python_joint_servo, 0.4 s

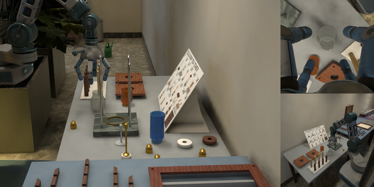R joints 30 -29 14 124 0 42 -91, 518 -88 886, -1 0 -100, 0 100 0, 90, tips 0 -54 158, 55 0 158, 0 55 158, -55 0 158. Torso joints 580. Base. Camera 797 -1820 1459, -3 94 -35, 100 3 0
arm.servo_j([0.519, -0.502, 0.246, 2.169, 0.002, 0.734, -1.588])
arm.gripper.move(0.090)
arm.move_thumb(0.000, -0.054, 0.158)
arm.move_index(0.055, 0.000, 0.158)
arm.move_middle(0.000, 0.055, 0.158)
arm.move_ring(-0.055, 0.000, 0.158)
torso.move(0.580)
base.move(0.000, 0.000, 0.000)

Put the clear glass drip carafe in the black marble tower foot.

arm.servo_j([0.474, -0.500, 0.395, 2.149, 0.000, 0.597, -1.544])
arm.gripper.move(0.079)
arm.move_thumb(0.000, -0.051, 0.157)
arm.move_index(0.051, 0.000, 0.157)
arm.move_middle(0.000, 0.051, 0.157)
arm.move_ring(-0.051, 0.000, 0.157)
